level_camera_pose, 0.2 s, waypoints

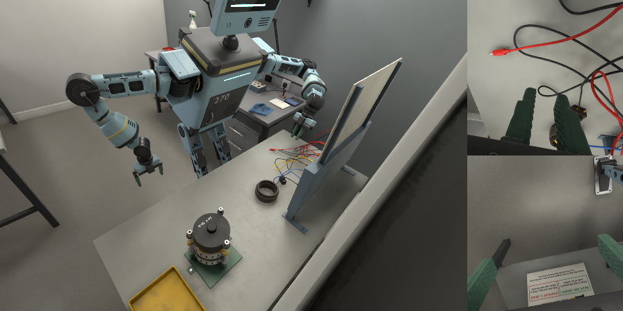R -353 845 744, 1 100 2, 71 -2 70, 110. L 399 674 958, -33 90 -28, 63 -1 -78, 22. Base. Camera 1563, 6 66 75, 100 -9 0
R412711436501600502571498570110 L600668489467590472563499422022 B500500500

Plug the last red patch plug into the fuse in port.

L594674492461590480542499409022
